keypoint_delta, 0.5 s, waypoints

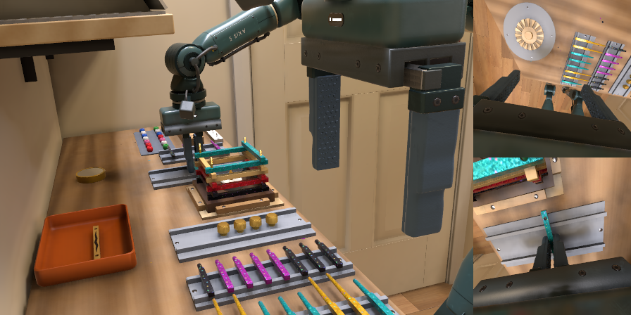R -101 306 876, 0 100 0, -96 0 -29, 7. L 82 120 298, 0 100 0, -28 0 96, 110. Base. Camera 322, -2 32 95, 100 6 0

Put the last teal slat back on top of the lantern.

R503409489493500498506500502 B500500500
